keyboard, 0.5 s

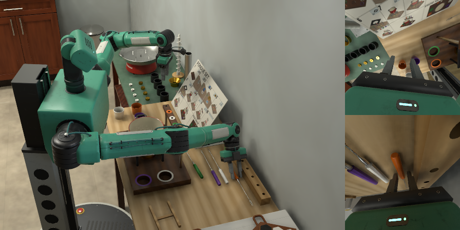R 310 1293 1340, 16 82 -55, 96 -1 27, 26. L -22 1056 1824, 0 100 -1, -29 -1 -96, 44. Base. Camera 1309, 1 58 81, 100 -2 0

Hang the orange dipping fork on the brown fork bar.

R> r2 x26
